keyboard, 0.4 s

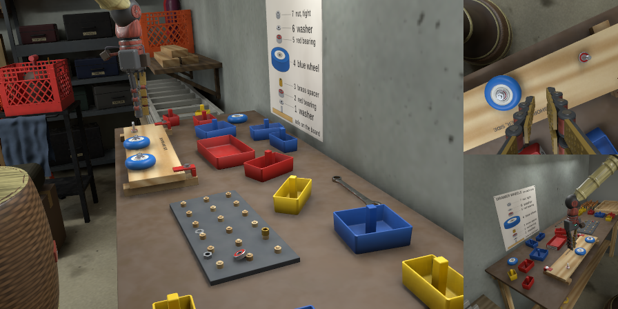R -293 255 1257, 0 100 1, 12 -1 99, 18. Base. Camera 387, -2 31 95, 100 7 0

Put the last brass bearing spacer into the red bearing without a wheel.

> d44 r1 s80 e1
